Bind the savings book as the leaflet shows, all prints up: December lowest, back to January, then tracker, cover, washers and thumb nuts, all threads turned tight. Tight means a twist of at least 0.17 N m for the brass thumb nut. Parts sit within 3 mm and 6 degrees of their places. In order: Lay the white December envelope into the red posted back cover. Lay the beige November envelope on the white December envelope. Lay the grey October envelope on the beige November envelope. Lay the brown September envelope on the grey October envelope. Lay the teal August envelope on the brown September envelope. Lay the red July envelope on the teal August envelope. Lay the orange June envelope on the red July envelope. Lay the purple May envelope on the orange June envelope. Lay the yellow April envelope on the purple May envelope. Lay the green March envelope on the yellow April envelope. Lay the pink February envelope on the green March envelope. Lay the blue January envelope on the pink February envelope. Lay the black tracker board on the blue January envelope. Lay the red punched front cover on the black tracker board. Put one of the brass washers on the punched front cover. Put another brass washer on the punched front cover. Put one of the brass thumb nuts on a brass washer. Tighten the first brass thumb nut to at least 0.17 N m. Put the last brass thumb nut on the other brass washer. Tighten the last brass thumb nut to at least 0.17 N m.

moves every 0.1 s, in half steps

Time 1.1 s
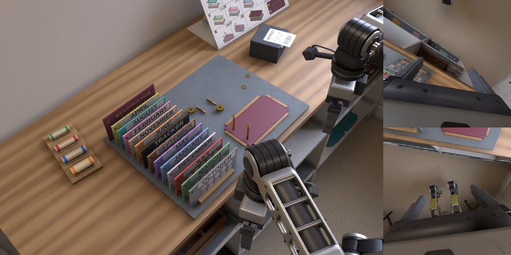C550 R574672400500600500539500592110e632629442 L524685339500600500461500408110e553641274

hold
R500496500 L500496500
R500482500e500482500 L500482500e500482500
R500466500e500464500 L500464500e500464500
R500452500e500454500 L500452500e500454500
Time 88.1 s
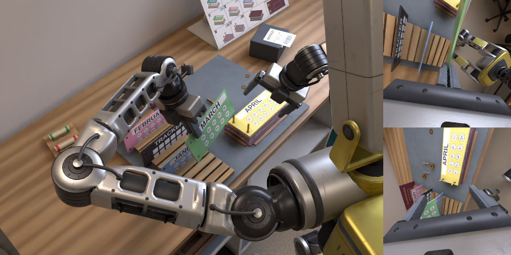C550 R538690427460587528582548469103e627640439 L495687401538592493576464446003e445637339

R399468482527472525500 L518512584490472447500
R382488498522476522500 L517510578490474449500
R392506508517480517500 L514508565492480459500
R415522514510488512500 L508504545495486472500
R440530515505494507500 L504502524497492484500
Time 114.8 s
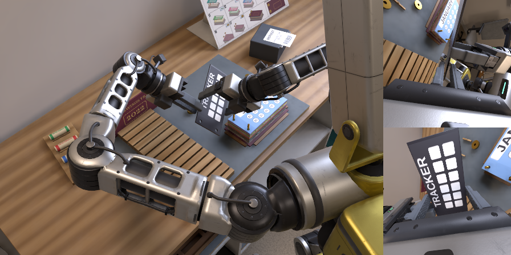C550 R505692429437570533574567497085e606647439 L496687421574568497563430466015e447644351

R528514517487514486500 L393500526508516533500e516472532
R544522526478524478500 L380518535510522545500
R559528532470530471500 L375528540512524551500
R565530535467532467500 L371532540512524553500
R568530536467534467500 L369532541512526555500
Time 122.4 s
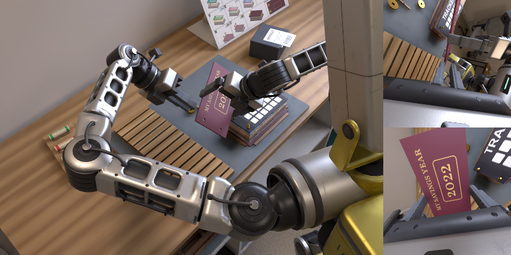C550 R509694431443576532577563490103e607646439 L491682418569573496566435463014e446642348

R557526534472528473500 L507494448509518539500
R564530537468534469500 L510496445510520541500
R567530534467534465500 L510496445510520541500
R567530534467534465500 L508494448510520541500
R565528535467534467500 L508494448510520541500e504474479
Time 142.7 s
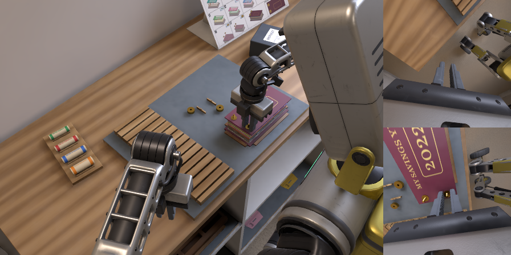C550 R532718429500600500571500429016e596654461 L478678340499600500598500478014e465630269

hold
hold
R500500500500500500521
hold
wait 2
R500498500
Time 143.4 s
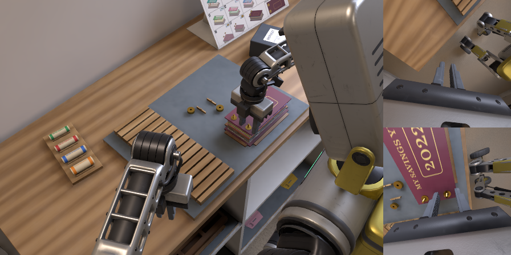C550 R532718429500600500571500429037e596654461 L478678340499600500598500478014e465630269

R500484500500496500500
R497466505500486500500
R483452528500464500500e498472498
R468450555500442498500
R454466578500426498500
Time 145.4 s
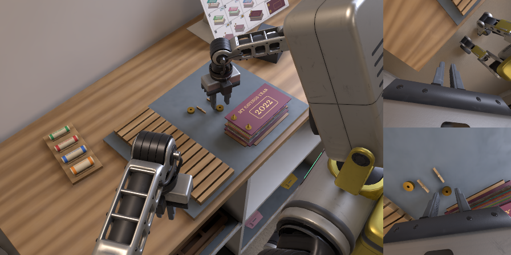C550 R512728461500600500591500543037e583659460 L478678340499600500598500478014e465630269

R500528498
R498524500
R500514500
R500504500
hold
hold
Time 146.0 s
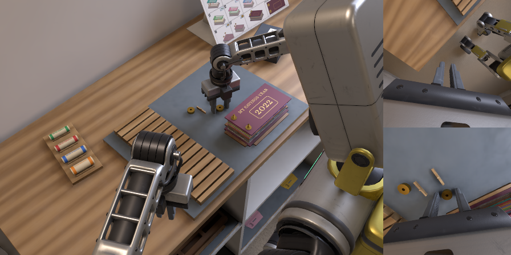C550 R512732461499600500590500543037e583660460 L478678340499600500598501478014e466630269

R500500500500502500463
hold
R500500500500500500500
hold
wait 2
R500478500500492500500
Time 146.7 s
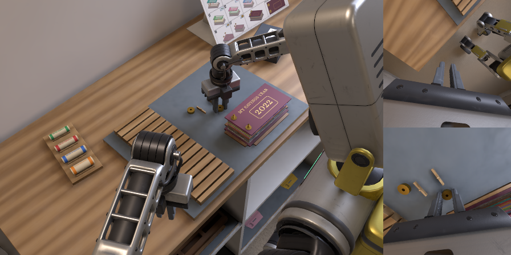C550 R512733461499600500590500543023e583660460 L478678340499600500598500478014e466630270

R500452500500482500500
R500416498500468500500
R503392493500452498500
R514392467500428498500
R527412436500406498500
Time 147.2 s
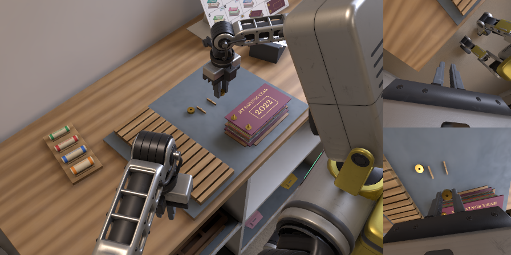C550 R513710458500600500567500574023e586652460 L478678340500600500598500478014e466630270

R536438412502394500500e523472502
R540460407500396500500e518478501
R530490431500418498500
R517514462500448498500
R505516483498474498500
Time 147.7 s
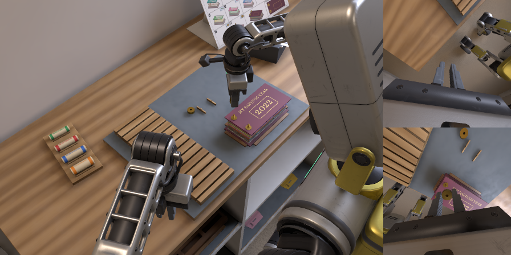C550 R521702439500600501494499600023e590648461 L478678340500600500598500478014e465630269

R501508494
hold
hold
R500514502
R502528502
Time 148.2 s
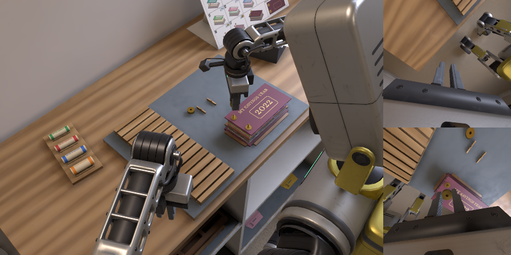C550 R521704439500600500490500600023e590649461 L478678340499600500598501478014e465630269

R502540502500502502500
R502544500
R502538500
R500526500
R500520500
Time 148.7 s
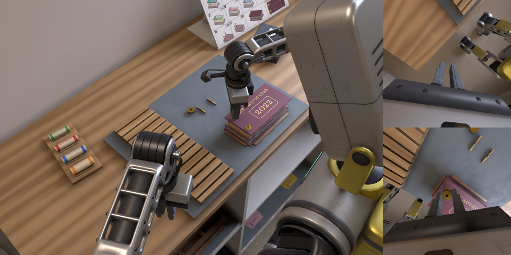C550 R522714439499600500491500600023e591653461 L478678340499600500598500478014e465630269

R500516500
R500510500
R500502500502500500500
hold
hold
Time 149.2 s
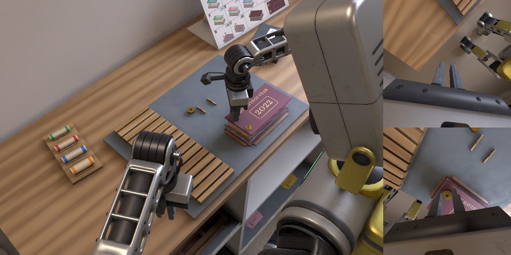C550 R522716439499600500491500600023e590654461 L478678340499600500598501478014e465630269

R500502500500548500500
R500502500500598500500e502500500
R500502500498618500500
R500502500498618500500
R500502500498620500500e500500502
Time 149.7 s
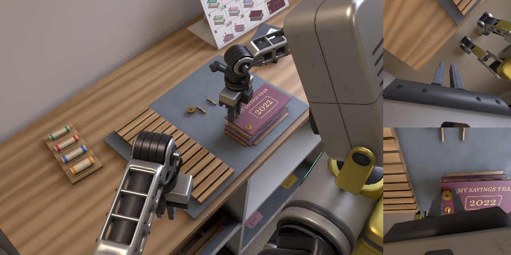C550 R522716439499600500564500577023e590654461 L478678340499600500598501478014e465630269

R500502500498620500500
R500502500498618500500
R500502500498618500500e500500502
R500502500500618500500
R500502500500618500500
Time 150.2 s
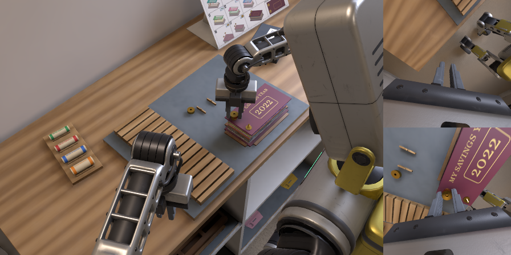C550 R522716439500600500597500477023e590654461 L478678340499600500598500478014e465630269

R500502500498618500500
R500502500498618502500e502498502
R500502502500618500500
R500502502500618500500
R500502502500618500500
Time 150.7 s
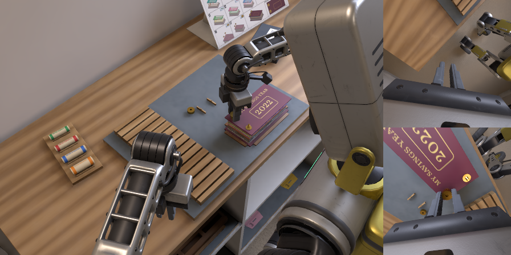C550 R521716439500600501523501403023e590655461 L478678340499600500598500478014e465630269

R500502500498618500500e500498502
R500502500498618500500
R500502500498618500500
R500502500498620500500
R500502500500620500500
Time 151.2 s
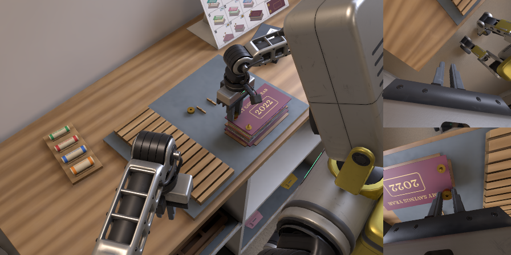C550 R521716439500600500431500428023e590655461 L478678340499600500598500478014e465630269

R500502500500618500500e498496500
R500502500498618502500
R500502500498618502500
R500502500498618500500
R500502500498618500500
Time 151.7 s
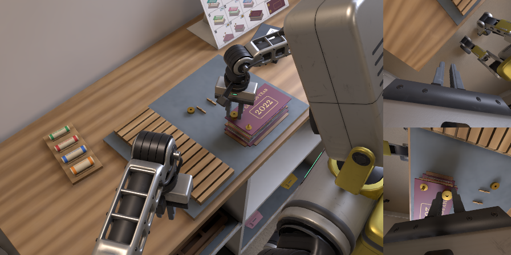C550 R522716439499600500404499530023e590655461 L478678340499600500598501478014e465630269

R500502500500610500500
R500502500500570500500
hold
hold
hold
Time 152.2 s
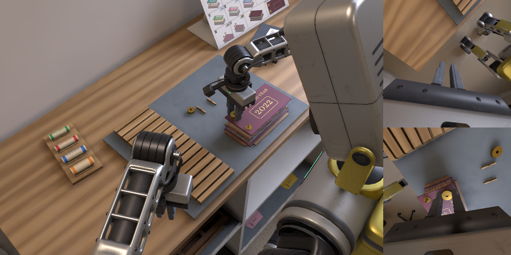C550 R522716439500600501441499581023e590656461 L478678340499600500598501478014e465630269

R500502500500500500511
Re498492500
hold
hold
R500498500500474500500
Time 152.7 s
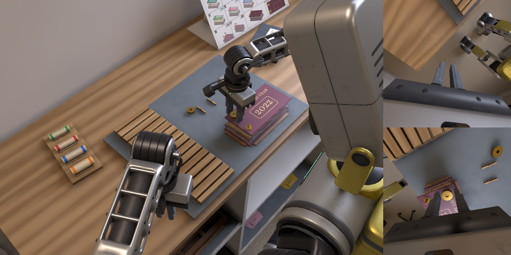C550 R522717439500600501440499580034e590655461 L478678340500600500598500478014e466630269

R498498500500428500500
R498498500500398500500
R500498500500388500500
R500500500500388500500
R500500500502388500500e498492500
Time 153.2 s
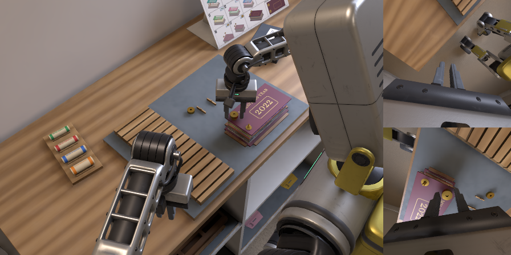C550 R522716439500600500400500497034e590656461 L478678340499600500598501478014e466630269

R500500500502386500500
R500500498500386500500
R500502500500388500500
R500500500502388500500
R500500500502386500500
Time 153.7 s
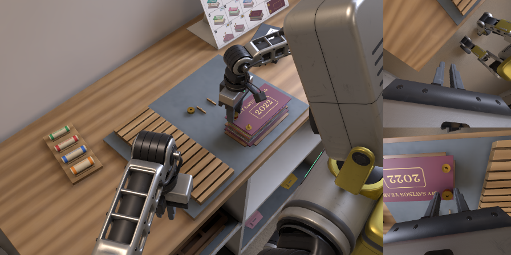C550 R522716439500600501454500411034e590655461 L478678340499600500598500478014e465630269

R500500500500386500500e502494502
R500500500500388500500
R500498500500388500500
R500500500502386500500
R500500500502386500500
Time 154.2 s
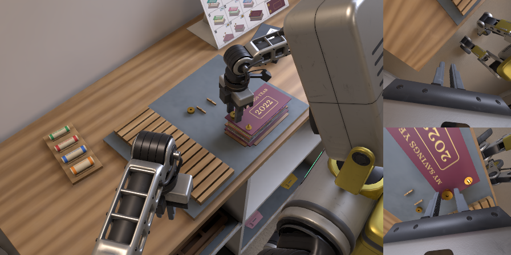C550 R522716439500600500545501411034e590655461 L478678340499600500598500478014e465630269

R500500500500388500500e500496502
R500500500500388500500
R500500500502388500500
R502502500502386500500
R500500500500386500500
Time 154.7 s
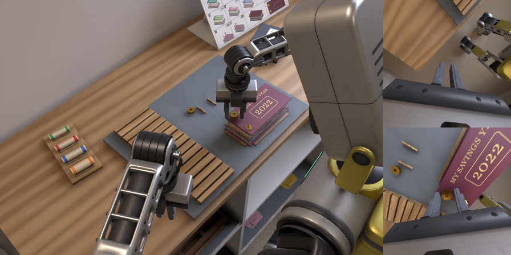C550 R522716439499600500600501507034e590655461 L478678340499600500598500478014e465630269

R500500502500388500500e498496502
R500500500502388500500
R500500500502386500500
R500500500502386498500
R500500500502388498500e498496502
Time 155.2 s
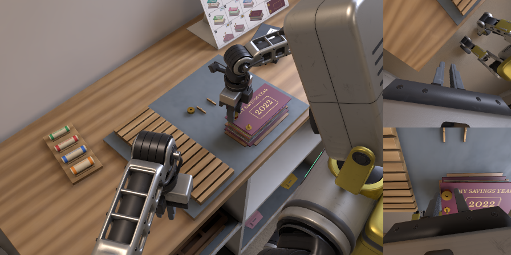C550 R522716439500600500543500590034e590654461 L478678340499600500598500478014e465630269

R500500500500412500500
R500500500500456500500
hold
hold
R500500500500502500466
